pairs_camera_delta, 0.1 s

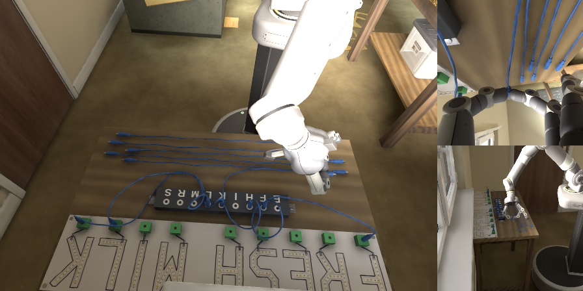R 280 69 662, 62 46 64, 18 -88 45, 3, tips 0 -16 158, 30 105 172, 0 10 161, -30 96 176. Base. Camera 645, 2 -58 -82

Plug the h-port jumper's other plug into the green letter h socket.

position x=-14 y=-16 z=-35 rotation rx=+0.3 ry=-9.0 rz=-4.1 grip=-3 thumb thumb_x=+0 thumb_y=+13 thumb_z=-9 index index_x=+0 index_y=-1 index_z=+0 middle middle_x=+0 middle_y=-20 middle_z=-13 ring ring_x=+0 ring_y=-1 ring_z=+1 | base forward=+0 left=+0 turn_left=+0.0
